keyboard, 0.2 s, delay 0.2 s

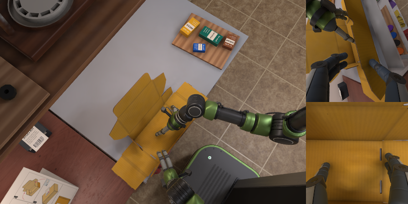R 66 1225 313, -30 93 23, 55 -3 84, 126, tips 0 -75 145, 12 74 147, -12 75 146. L 43 1162 131, -29 55 78, 14 83 -54, 51, tips 0 38 147, 12 -30 147, -12 -30 147. Base. Camera 1994, 0 95 31, 100 0 0

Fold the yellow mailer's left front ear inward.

R> x8 L> a16 f5 s18 k2 e1 j3 x7
